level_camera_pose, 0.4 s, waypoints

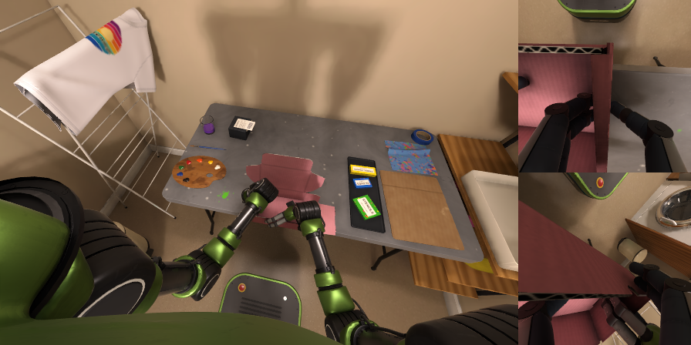R 74 855 319, -63 78 4, -63 -48 -61, 65, tips 0 -36 143, 12 42 146, -12 49 146. L -18 869 390, 11 99 11, -96 8 26, 3, tips 0 14 142, 12 -7 143, -12 -6 143. Base. Camera 1650, 0 83 56, 100 0 0
R518714330437578504437452439065t500500500i500500500m500500500 L496717347511599511404508526003t500500500i500500500m500500500 B500500500

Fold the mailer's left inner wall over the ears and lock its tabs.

R517717328436577505433448446072t500491502m500494500 L497717350512599511406508533000t500474485i500518491m500511496
